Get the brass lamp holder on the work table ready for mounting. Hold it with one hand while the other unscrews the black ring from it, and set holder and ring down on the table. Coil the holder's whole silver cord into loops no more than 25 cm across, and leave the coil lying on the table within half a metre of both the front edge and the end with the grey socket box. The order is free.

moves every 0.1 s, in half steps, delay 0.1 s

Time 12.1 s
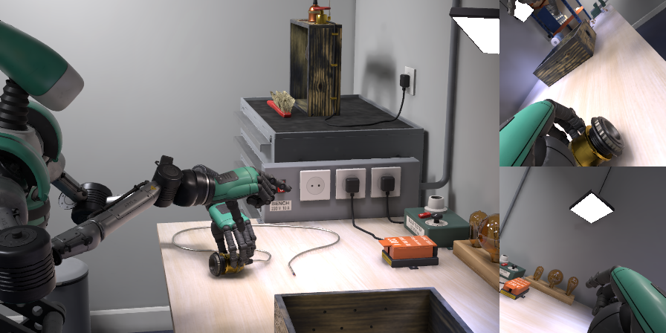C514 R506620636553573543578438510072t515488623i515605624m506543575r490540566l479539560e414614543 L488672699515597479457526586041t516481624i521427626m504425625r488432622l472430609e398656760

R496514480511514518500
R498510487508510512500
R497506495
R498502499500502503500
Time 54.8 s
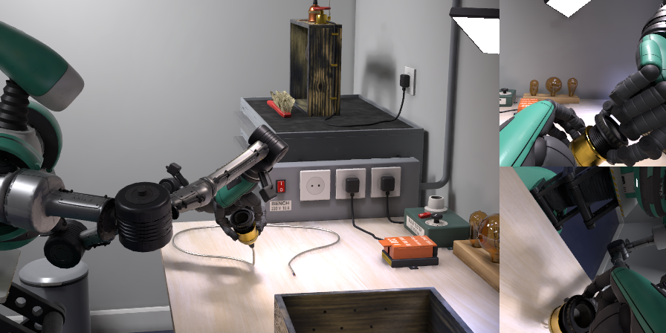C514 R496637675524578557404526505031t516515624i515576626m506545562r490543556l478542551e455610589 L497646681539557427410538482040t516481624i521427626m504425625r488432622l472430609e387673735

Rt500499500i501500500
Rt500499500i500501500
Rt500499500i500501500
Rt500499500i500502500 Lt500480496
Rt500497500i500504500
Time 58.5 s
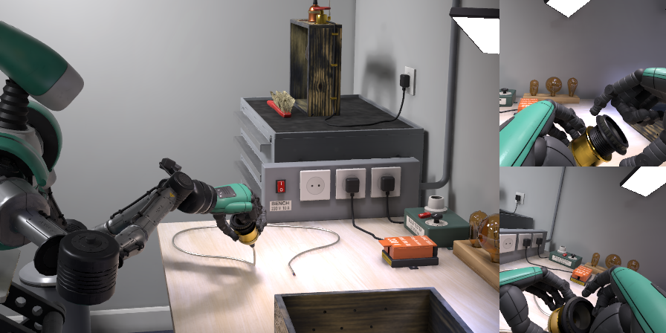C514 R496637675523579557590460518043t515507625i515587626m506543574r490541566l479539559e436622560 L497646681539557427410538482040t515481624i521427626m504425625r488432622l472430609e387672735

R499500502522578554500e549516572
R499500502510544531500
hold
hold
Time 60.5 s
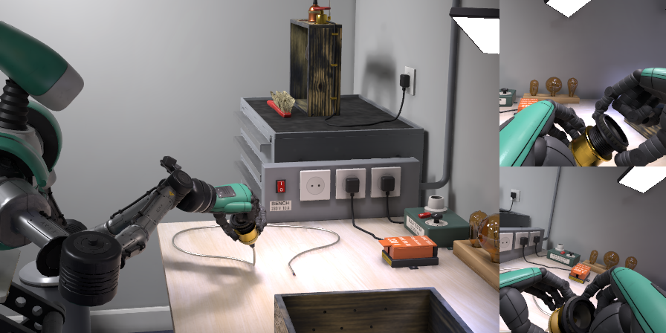C514 R495637675523579556578450538031t515515625i515578625m507544566r490541559l479540553e435620559 L497647681539557427410538482040t515481624i521427625m504425625r488432622l472430609e387672735

R500496497486446461500t501512498m500501497r500501498l500501498
R500496497494470479500
R500496497496480486500r499501498
R500498500495482488500
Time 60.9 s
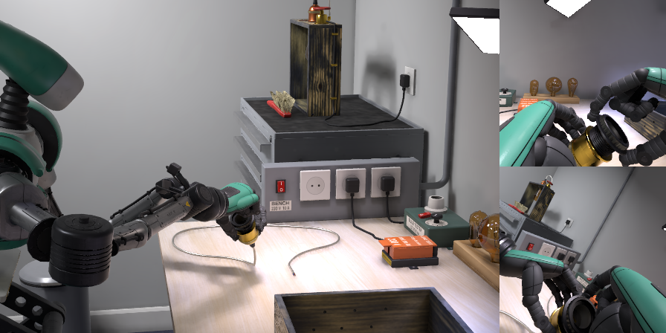C514 R495637675524579557554441560031t515515624i515577625m507544563r490542557l478541551e434613557 L497646681539557427410539482040t515481625i521427625m504425625r488432622l472430609e387672735

R499498502495482488500
R493498505496482489500
R499496502496484489500
R504498498495486488500e505490504
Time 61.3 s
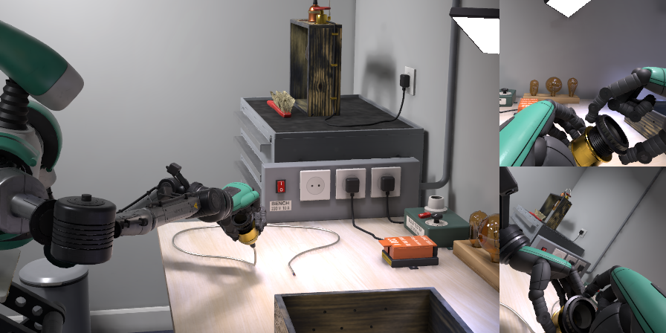C514 R495637675523579557540439568031t515515624i515577625m507544563r490542556l478541551e436605557 L497646681539557427410539482040t515481625i521428625m504425625r488432622l472430609e387672735

R504498495495486488500
R498500496495482488500
R500496497492474482500
R497498500487460472500
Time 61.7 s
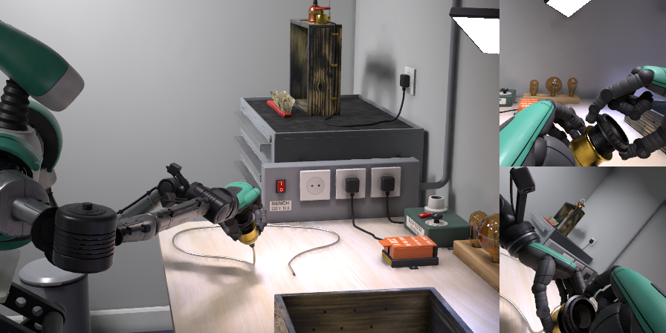C514 R496637675524579557526439575031t515515624i516577625m507544563r490542556l478541551e436609557 L497646681539557427409538482040t516481625i521427625m504425625r488432622l472430609e387672735

R497498500488452465500
R498498499486446461500
R500498500481432452500
R500498500476418442500
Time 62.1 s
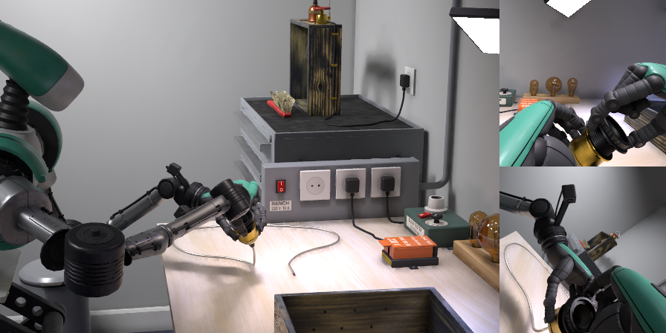C514 R495637675524579557481447582031t515515624i516577625m507544563r490542556l478541551e438619562 L497646681539557427410538482040t516481625i521427625m504425625r488432622l472430609e387672735

R500498500475414438500e551486569
R500498500473412437500
R497496500472412435500
R497498500472416438500e538458568
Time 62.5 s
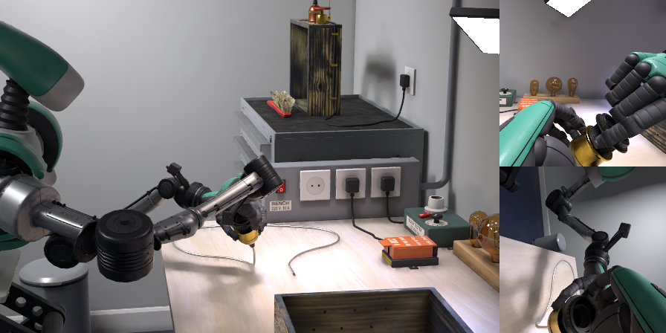C514 R496637675524578558413492548031t515515624i516577625m507544563r490542556l478541551e451617580 L497646681539557427410538482040t516481625i521427625m504425625r488432622l472430609e387672735

R498498499475426446500
R500498497480440456500
R498498499489466477500
R498498499495488493500
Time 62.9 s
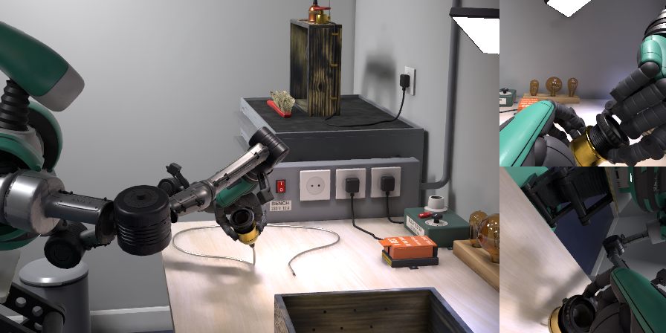C514 R495637675524578558403525506031t515515624i516577625m507544563r490542556l478541551e455611589 L497646681539557427410538482040t516481625i521427625m504425625r488432622l472430609e387673735

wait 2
Rt501508499i500493499r500501500
Rt500502500i500498500r500501500
Rt500499500i500501500r500499500
Rt500499500i500501500r500499500
Rt500498500i500501500
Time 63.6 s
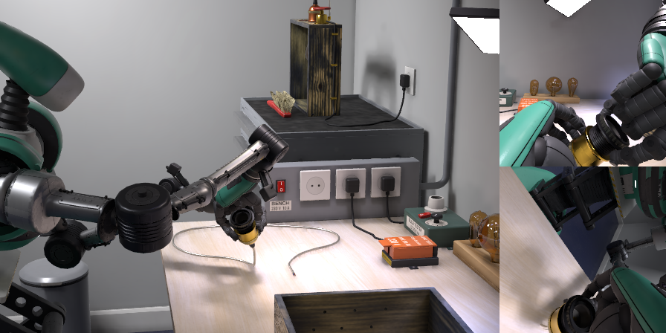C514 R495637675524578557403525505035t515513624i515580625m507544563r490542556l478541551e455610589 L497647681539557427409538482040t516481625i521427625m504425625r488432622l472430609e387673735

R500498500t500498500i500502500
Rt500494500i500506500m500499502r500500502l500499501
Ri500507500m500499506r500500504l500499503
Rr500499503
Ri500502500m500500506r500499506l501499505
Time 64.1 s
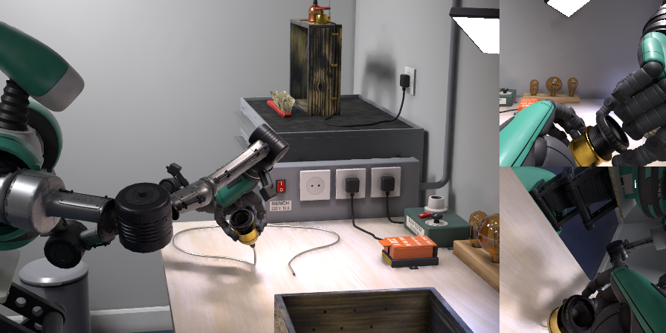C514 R496637675524578557403525505042t515508624i515586625m507543567r490541559l478540553e455610589 L497647681539557427409538482040t515481625i521427625m504425625r488432622l472430609e387673735

Rm500500506
Rr500500504l500500503
R497498500503510505500r500500502l500500502
R497498500512542529500r500500502l500500502e488516471
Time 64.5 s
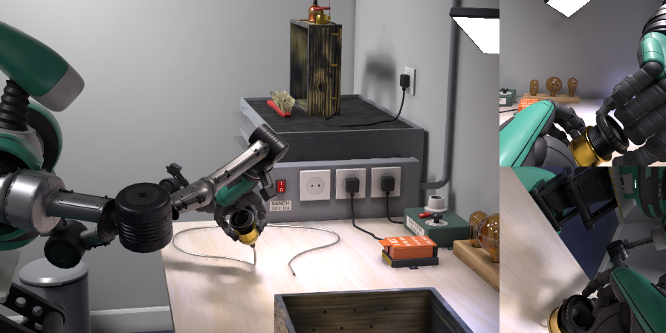C514 R495637675524578557403524508044t515507624i515587625m507543574r490540564l478540558e455611589 L497647681539557427409538482040t515481625i521427625m504425625r488432622l472430609e387673735

R500500500520574553500
R500500497527588563500
R500500497528590565500e457538422
R500498497528592565500
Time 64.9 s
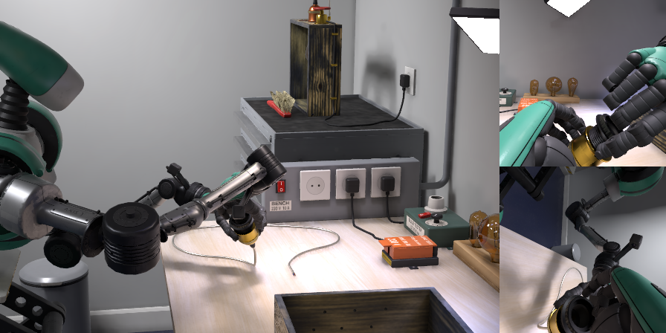C514 R495637675524579556424479562044t515507624i515587625m507543574r490540566l478540559e448618576 L497647681539557427409538482040t515481625i521427625m504425625r488432622l472430609e387672735

R498498499528592565500
R498500499530592566500e444504427
R498500499529584560500
R498496499521558543500
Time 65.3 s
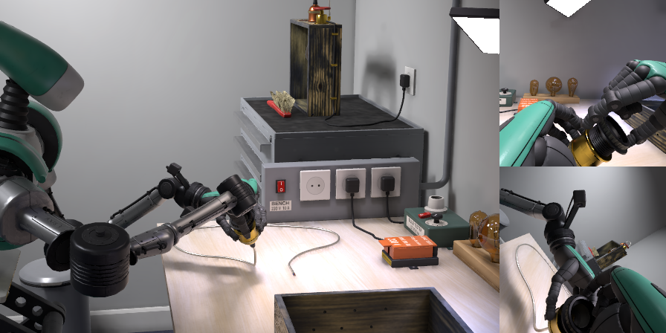C514 R496637675524579556486446583044t515507624i515587625m507543574r490540566l478540559e440620564 L497646681539557427410539482040t515481625i521427625m504425625r488432622l472430609e387672735

R497498500511534523500
R500500500507524514500
R500500500507520514500
R500498500507520514500
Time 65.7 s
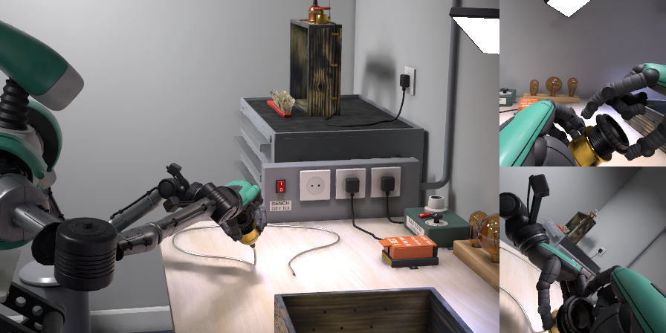C514 R496637675524579557520439576044t515507624i515587625m507543574r490540566l478540559e435615558 L497647681539557427409538482040t515481625i521427625m504425625r488432622l472430609e387672735

R499498502507520514500e501454493
R500498500504520514500e503452497 Lt503480495i499513497m500506498
R498500499505520515500
R497500500507520517500
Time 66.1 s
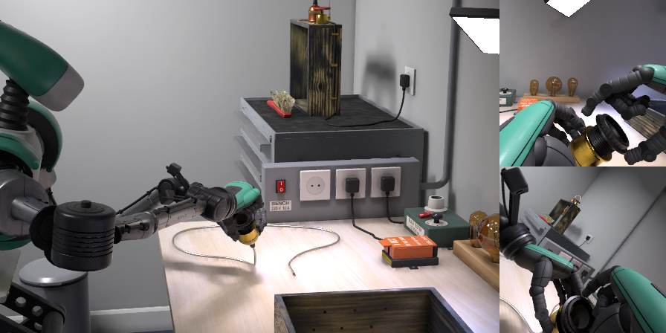C514 R496637675524579556535439571044t515507624i515587625m507543574r490540566l478540559e436608557 L497646681539557427410539482040t515481624i521427625m504425625r488432622l472430609e387672735

R496500502508526521500
R500498500510536525500
R503498497512540526500
R503496497512540526500
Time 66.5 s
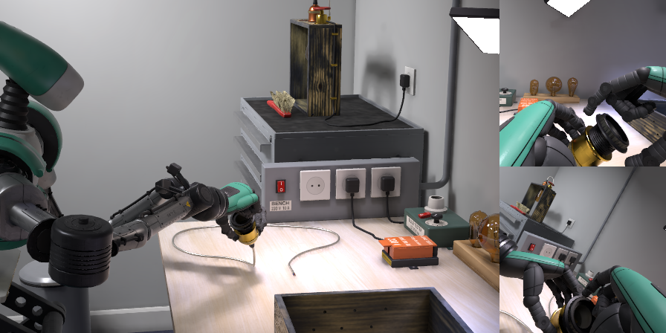C514 R495637675523579557559442556044t515507624i515587625m507543574r490540566l478540559e434614556 L497647681539557427409538482040t516481624i521427625m504425625r488432622l472430609e387672735

R500498500513548533500
R500498500520568547500e521536534
R502498501525584559500
R500498500527590563500
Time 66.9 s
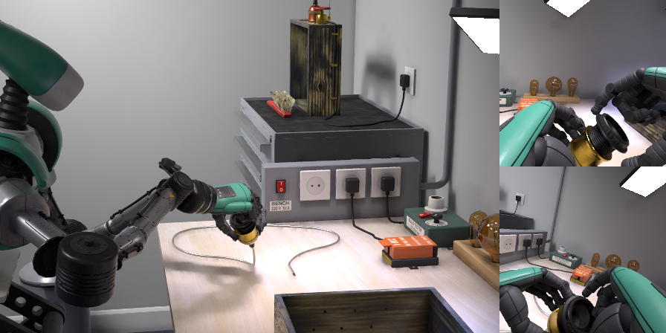C514 R496636674524578558593465509044t515507624i515587625m507543574r490540566l478540559e438624563 L497647681539557427409538482040t516481624i521427625m504425625r488432622l472430609e387672735

R497500500521578555500e549518575
R496500502510544531500
hold
hold
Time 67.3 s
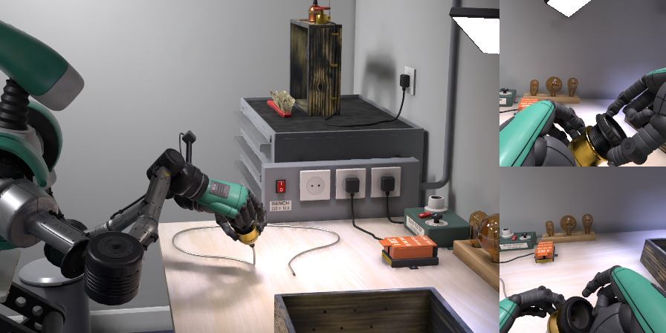C514 R495636674525578558596491472044t515507624i515587625m507543574r490540566l478540559e444627573 L497647681539557427409538482040t516481624i521427625m504425625r488432622l472430609e387672735

hold
Rt500505500i500494500
Rt500511500i500489500
Rt500512500i500487500
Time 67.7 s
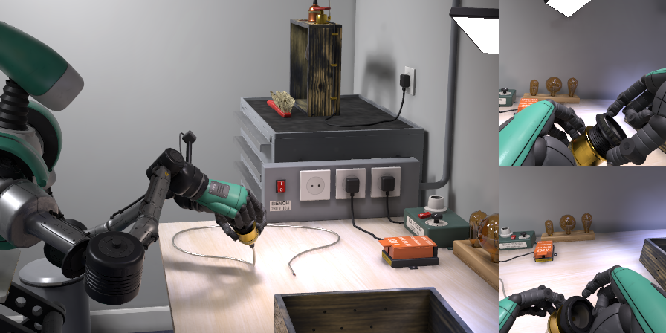C514 R495636674524578557596491472037t515511624i515582625m507543574r490540566l478540559e444627573 L497647681539557427409538482040t516481624i521427625m504425625r488432622l472430609e387672735

Rt500501500i500498500
Rt500504500i500495500m500500499r500500499l501500499
Rt500509499i501491499m500500497r500500497l501500497
R500500500497492495500t500510499i501490499 Lt501480496
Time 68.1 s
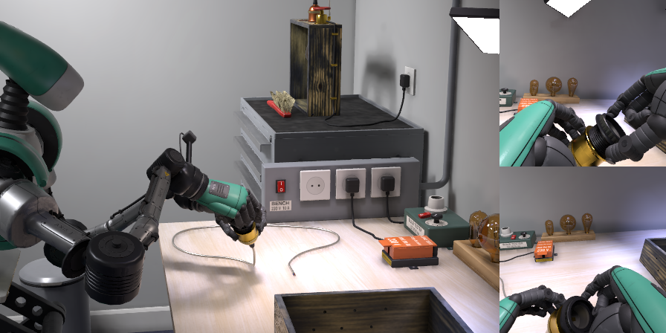C514 R495636674524578557596491472034t515513624i515580625m507543573r490540565l479540559e444627573 L497647681539557427410539482040t516481624i521427625m504425625r488432622l472430609e387672735

R500500500492472482500t501512499i501487499m500500497r500500497
R501498498485450466500t501512499m500500497r500500497l500500498
R498498499480430450500m500500497l500500498
R498498499478418440500m500500497r500500497l500501498e456468435
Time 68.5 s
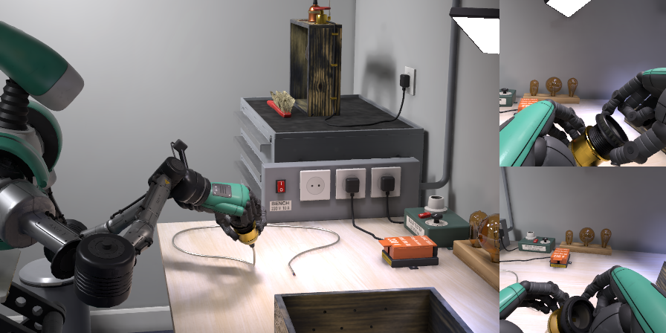C514 R496636675523579557596472499032t515514624i515578625m507543569r490540561l479540555e441626568 L497646681539557427410539482040t516481624i521427625m504425625r488432622l472430609e387672735

R498500499478416440500m500500497r500501497l501501498
R498500499478424446500
R500496497486448461500m500500497r500501497l500501498
R500494497494470476500
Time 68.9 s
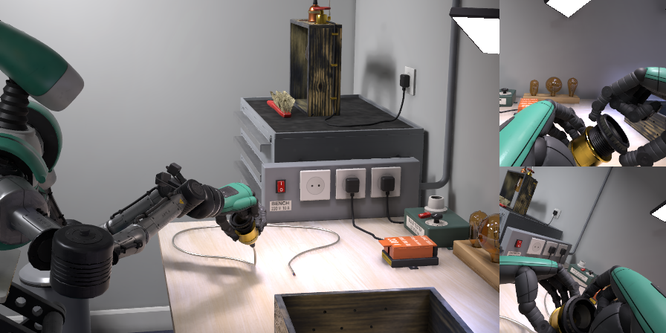C514 R495637675524579556563444554031t516515624i515578626m507543566r490541559l479541553e434618557 L497646681539557427410539482040t515481624i521427625m504425625r488432622l472430609e387672735

R500496497496480486500
R500498500496482489500m500501499r500501499l500501499
R500498500496482489500
R497498500495482488500
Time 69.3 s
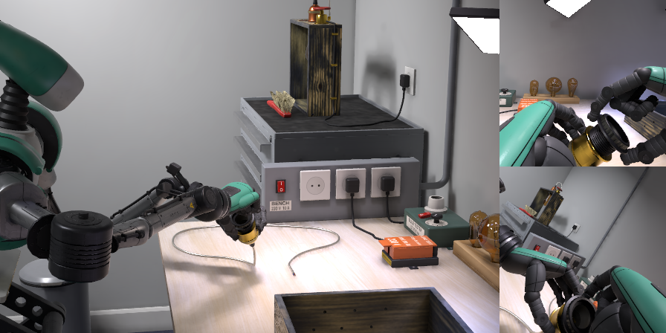C514 R495637675523579557547440564032t516514624i515577626m507544564r490542556l478542551e434612556 L497646681539557427410539482040t515481624i521427625m504425625r488432622l472430609e387672735

R500496500495484488500
R500496500495484488500e505478504
R500498500495484488500e503504503
R497498500496482486500
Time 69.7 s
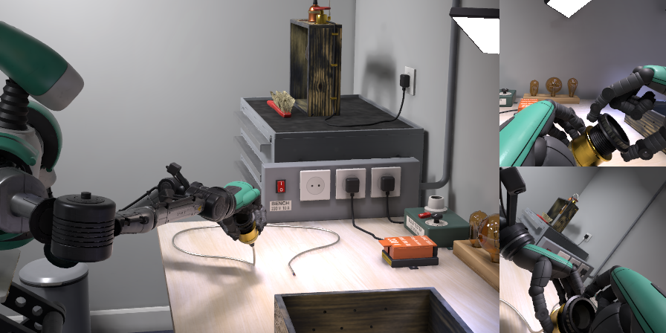C514 R496637674524579556533439572032t516514624i515577626m507544563r490542556l478542551e436604557 L497646681539557427410539482040t516481624i521427625m504425625r488432622l472430609e387672735

R500498500492470479500
R501496498487454467500
R498498499486446461500
R497498500483436453500
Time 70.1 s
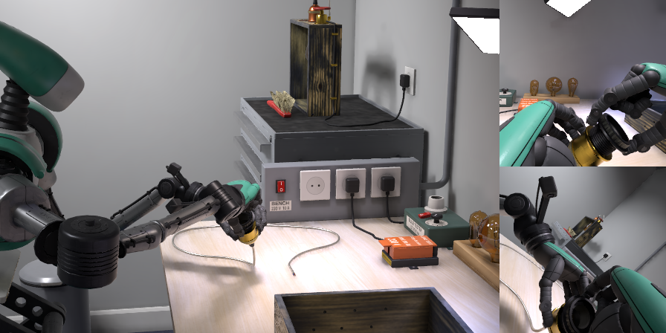C514 R495637674524579557496443582032t516514624i515577626m507544563r490542556l478542551e437617560 L497646681539557427410538482040t516481624i521427625m504425625r488432622l472430609e387673735

R499498502477424445500e540512554
R500498500475414441500
R500498500475412438500t499512498m500501499r499501499
R500500500473412437500e547468574
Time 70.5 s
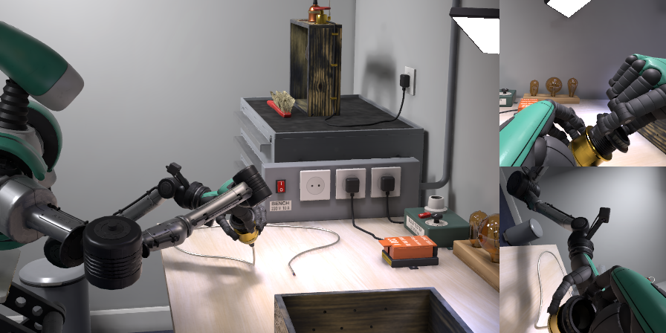C514 R495636674524578557437467571032t516514624i515577626m507544563r490542556l478542551e444619570 L497646681539557427410539482040t516481624i521427625m504425625r488432622l472430609e387672735

R500498500473412437500
R497496500474420442500
R497498500476430449500
R500498500484452464500
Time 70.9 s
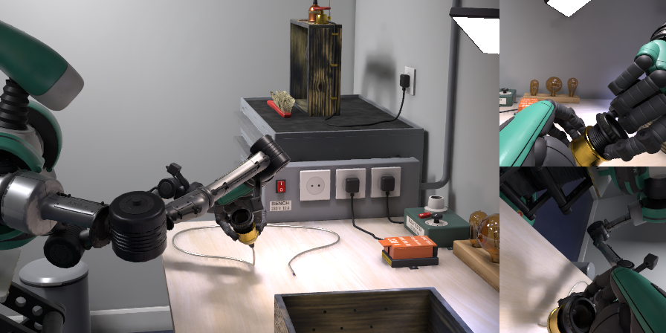C514 R495636675524578558403513521032t515514624i515577626m507545562r490543556l478542551e453613585 L497646681539557427409538482040t516481624i521427625m504425625r488432622l472430609e387672735

R501498498490480484500e507480514
hold
R500498497498500499500
hold
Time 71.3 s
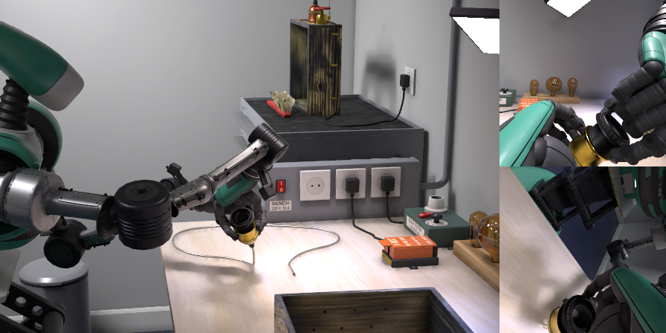C514 R495636675524579557403525505032t515515624i515577626m507545562r490543556l478542551e455609589 L497646681539557427409538482040t516481624i521427625m504425625r488432622l472430609e387672735

Rt500511499
Rt500505500i500495500 Lt499479495
Rt500499500i500501500
hold
Rt500499500i500501500
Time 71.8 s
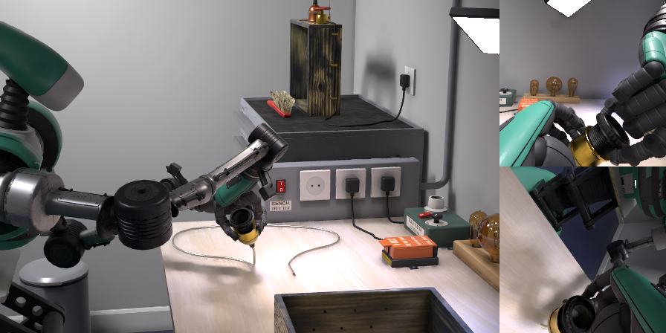C514 R495637675524579557403526505034t515513624i515579626m507545562r490543556l478542551e455609589 L497647681539557427409538482040t515481624i521427625m504425625r488432622l472430609e387672735

Rt500498500i500501500
Rt500497500i500503500
Rt500493500i500508500m500499505r500499502l500500502
Rt500495500i500508499m500499506r500498506l501498505
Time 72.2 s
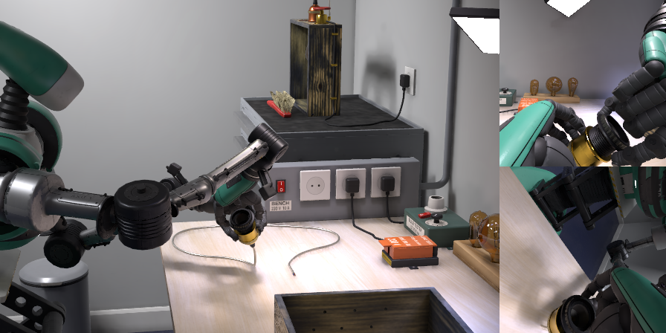C514 R495636674524579557403526505038t515511624i515582626m507545563r490543556l478542551e455609589 L497647681539557427409538482040t514481624i521427625m504425625r488432622l472430609e387672735

Rt500497500i500504499m500500506r500499505l501497506 Lt503480496
Rm500500506r500499503l500499503
R500500500507524517500i500499500m500499505r501498503l500500502
R500500500518560543500m500499504r500498503l500500502
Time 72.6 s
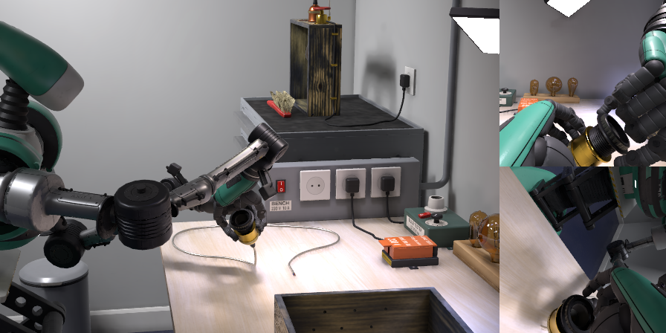C514 R495636675524579557403521512045t515506624i515588625m507544572r490540562l478540556e454610588 L497647681539557427409538482040t514481624i521427625m504425625r488432622l472430609e387672735

R498500499525582559500r500499503e472540438
R497498497528590565500
R498496499528592565500m500500501r500501501l500500501e452534421
R498498499528592565500r500501501
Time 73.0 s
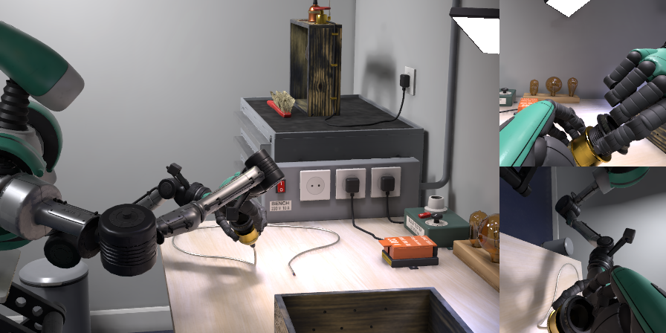C514 R495637674524579556425479562044t515506624i515587625m507544574r490539565l478540558e449616577 L497647681539557427409538482040t514481624i521427625m504425625r488432622l472430609e387672735

R498498499528590565500r500501501l501499501e444510424
R498500499530590566500
R497498500524572551500
R497498500516542527500
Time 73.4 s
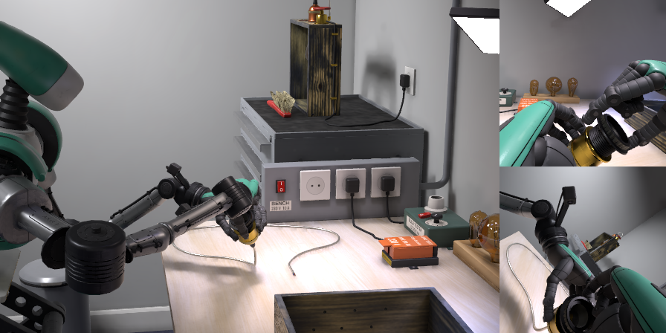C514 R496637674523579556495443582044t515506624i515587625m507544574r490540566l479539560e439618562 L497647681539557427409538482040t514481624i521427625m504425625r488432622l472430609e387672735

R499496502508522515500 Lt504480496
R499500502505516512500e497478492
R500500500505516510500
R498498499505516510500
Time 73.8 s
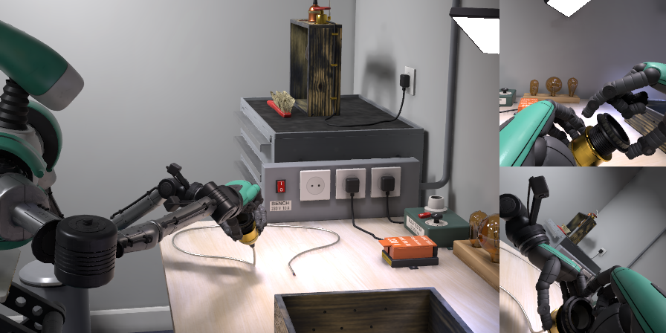C514 R495636674524579557517439577044t515506624i515587625m507544574r490540566l479539560e436614558 L497647681539557427409538482040t516481624i521427625m504425625r488432622l472430609e387672735

R497498500504514511500
R499500502504514511500
R500500500505516510500
R500498500505516510500
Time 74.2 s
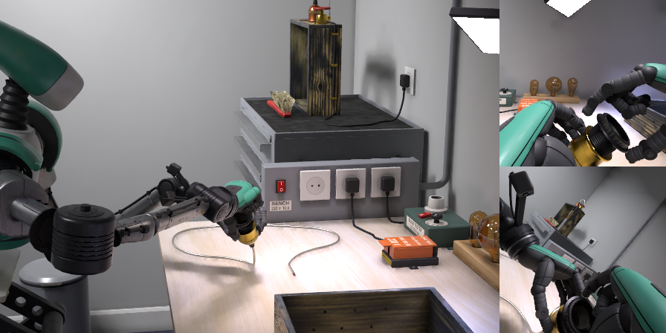C514 R495636674524579557530438573044t515506624i515587625m507544574r490540566l479539560e435609557 L497647681539557427409538482040t516481624i521427625m504425625r488432622l472430609e387672735

R498498499504514511500
R497500500505514512500e498494499
R497500500505520515500
R500498500507528519500
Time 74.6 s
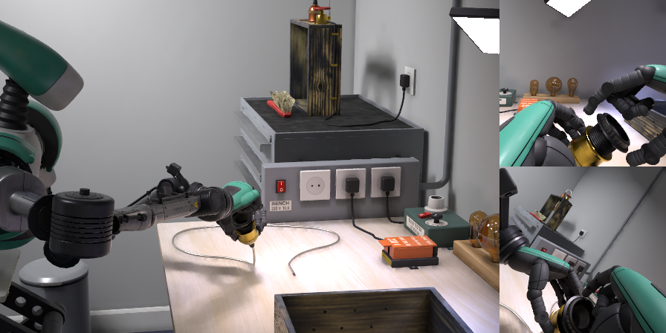C514 R495636674523579557543439567044t515506624i515587625m507544574r490540566l479539560e435603556 L497647681539557427410538482040t516481624i521427625m504425625r488432622l472430609e387672735

R503498497508532521500
R501498498510532522500 Lt501479495m500505499
R500498500510532522500
R500498500511534523500e505522510
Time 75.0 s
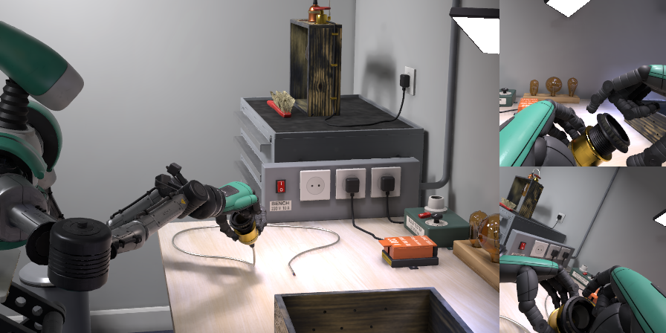C514 R495636674523579557566444550044t515506624i515587625m507544574r490540566l479539560e434615556 L497647681539557427409538482040t515481624i521427625m504425625r488432622l472430609e387672735

R500498500515552537500
R500498500522576554500
R499498502527588563500e547530565
R499498502525588562500
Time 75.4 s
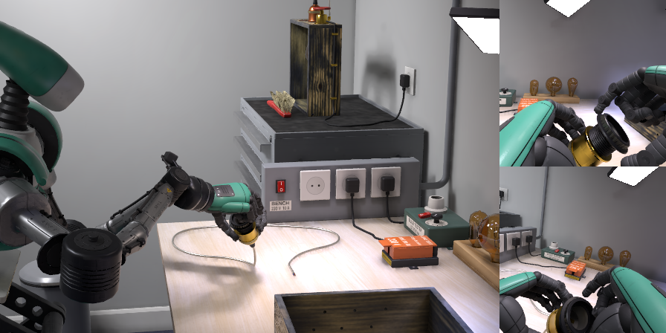C514 R495636674523578558594466507044t515506624i515587625m507544574r490540566l479539560e437621561 L497647681539557427410538482040t515481624i521427625m504425625r488432622l472430609e387673735

R499500502514558542500
R497502500504522517500
R497500500
hold
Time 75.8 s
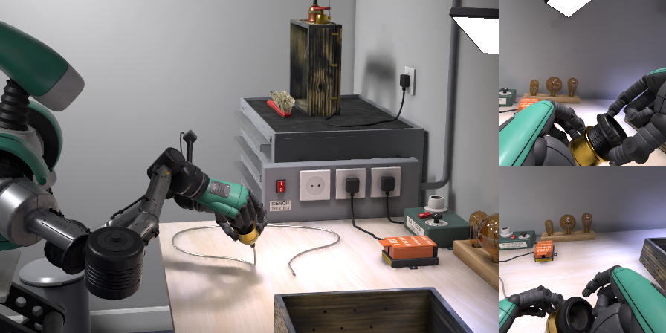C514 R495636674524578557596491472044t515506624i515587625m507544574r490540566l479539560e444624572 L497647681539557427409538482040t515481624i521427625m504425625r488432622l472430609e387673735

hold
hold
Rt500505500i500494500
Rt500511500i500488500
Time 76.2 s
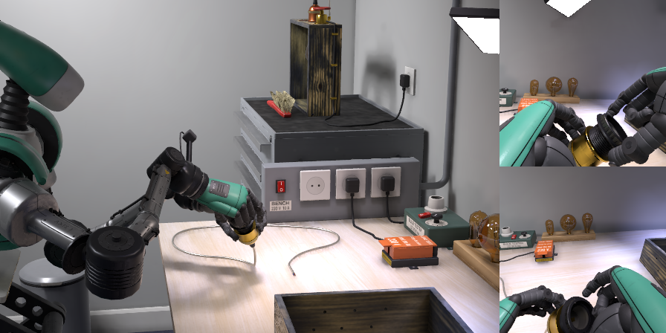C514 R495636674524579557596491473043t515507624i515586625m507544574r490540566l479539560e444624572 L497647681539557427409538482040t515481624i521427625m504425625r488432622l472430609e387673735

Rt500512500i500487500
Rt500510500i500490500
Rt500501500i501497500m500500499 Lt503479496
Rt500503500i501495500m500500497r500500497l500500498
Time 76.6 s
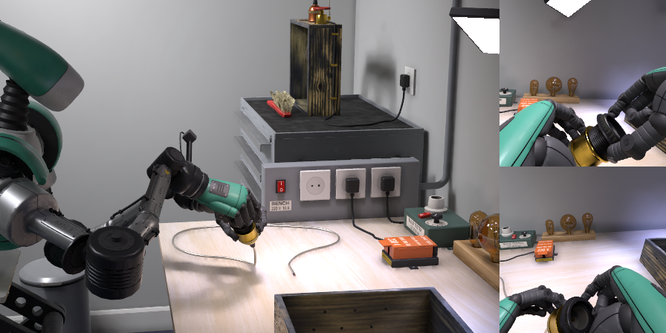C514 R495636674524579557596491473034t515513625i514579626m507544574r490540566l479539560e444624572 L497647681539557427410538482040t514481624i521427625m504425625r488432622l472430609e387673735

R500500500498492493500
R500500500490470478500t500506499i500494499m500500497r500500497l501500497
R500500500483448461500i500494499m500500497r500500497e467486447
R498500499478428449500t500507499m500500497l500500498
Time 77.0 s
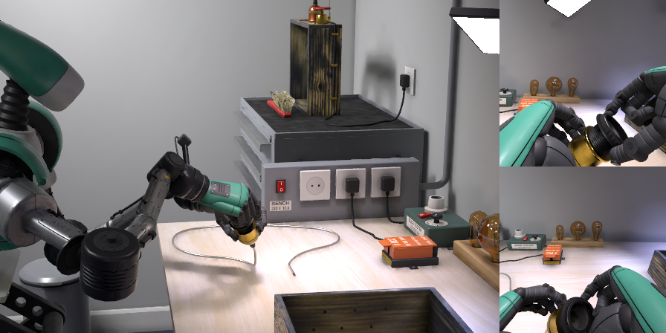C514 R495636675524579557597475494034t515512624i515579625m507544570r490540562l479539557e441623567 L497647681539557427410539482040t515481624i521427625m504425625r488432622l472430609e387672735

R498498499476418442500
R498500499478418443500m500500497r500501498l500501498
R498500499481426449500e481452467
R501498498488450463500
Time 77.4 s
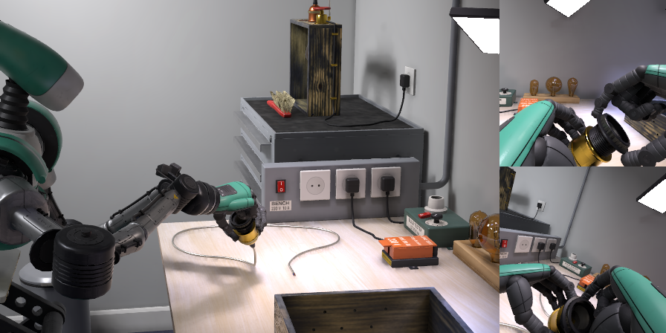C514 R495636675523579556566445551034t515513624i515579625m507544567r490541560l479540554e434616557 L497647681539557427409538482040t515481625i521427625m504425625r488432622l472430609e387672735

R503496497494474479500
R500498500496482489500
R498498499496484489500
R500498500496484489500
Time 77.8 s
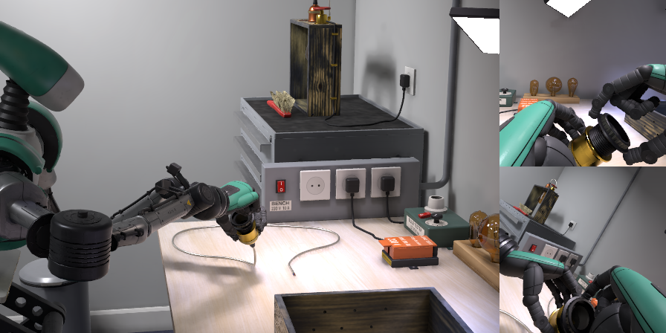C514 R495636674523579557551440562034t515513624i515579625m507544566r490541559l479540554e434611556 L497646681539557427410539482040t515481625i521427625m504425625r488432622l472430609e387673735

R496500502495484490500
R496500502496484489500
R501500498496486489500
R504498498494488489500t502506500i501494500r500501499e503494503
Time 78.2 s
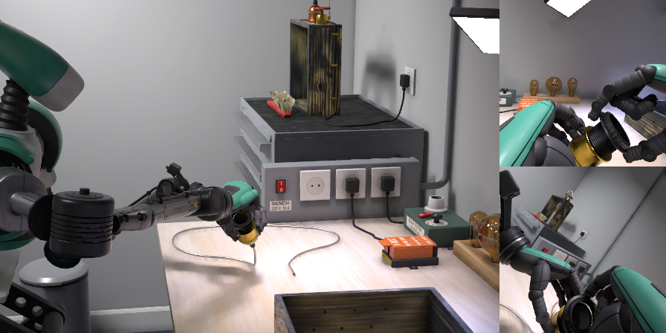C514 R495636674524579557537438569032t514514624i515578625m507544566r490541559l479540554e435600557 L497647681539557427410539482040t515481625i521427625m504425625r488432622l472430609e387673735

R502498501494484489500e502530501
R498500499496482489500
R497498500493472481500
R498500499487458470500
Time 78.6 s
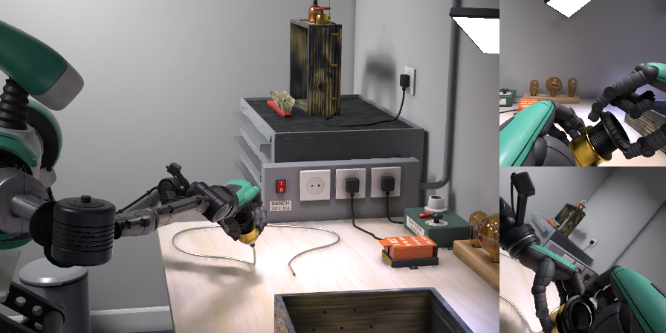C514 R495636674524579557525439575032t516514624i515577625m507544566r490542559l479540554e436606557 L497646681539557427410538482040t515481625i521427625m504425625r488432622l472430609e387672735

R500498500485448463500t499506500
R500498500483436456500e529530536
R500500500479424445500t499506499i500495499
R500498503476416439500t500506499
